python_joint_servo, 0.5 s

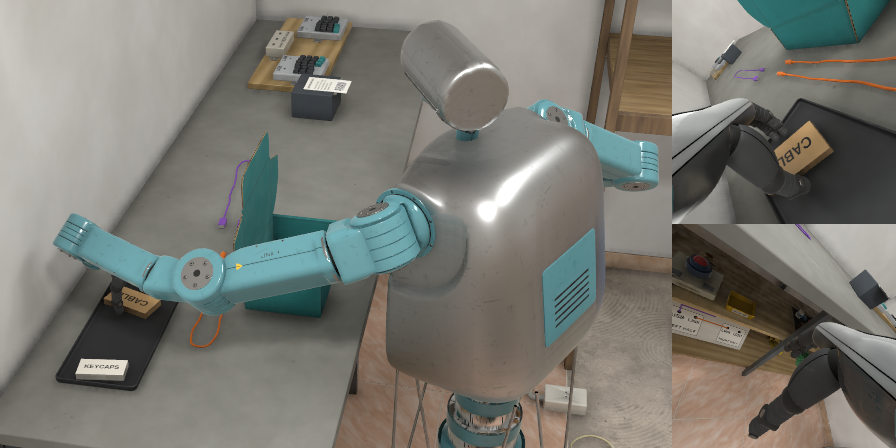R joints -35 53 11 134 22 -51 37, 332 -357 743, 0 0 -100, 100 0 0, 96, tips 15 -12 123, 21 106 124, 4 106 125. L joints 72 38 -41 43 90 -88 -83, 596 358 844, 0 0 -100, -21 98 0, 66, tips 15 -7 124, 21 -87 126, 4 -88 125. Torso joints 244. Base. Camera -700 1307 2026, 53 -65 -54, -77 -64 1
right.servo_j([-0.609, 0.927, 0.186, 2.333, 0.387, -0.885, 0.651])
right.gripper.move(0.096)
right.move_thumb(0.015, -0.012, 0.123)
right.move_index(0.021, 0.106, 0.124)
right.move_middle(0.004, 0.106, 0.125)
left.servo_j([1.257, 0.667, -0.713, 0.749, 1.570, -1.542, -1.456])
left.gripper.move(0.066)
left.move_thumb(0.015, -0.007, 0.124)
left.move_index(0.021, -0.087, 0.126)
left.move_middle(0.004, -0.088, 0.125)
torso.move(0.244)
base.move(0.000, 0.000, 0.000)

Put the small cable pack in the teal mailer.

left.servo_j([1.255, 0.667, -0.713, 0.749, 1.569, -1.540, -1.458])
left.gripper.move(0.043)
left.move_thumb(0.015, -0.017, 0.124)
left.move_index(0.021, -0.075, 0.126)
left.move_middle(0.004, -0.075, 0.125)
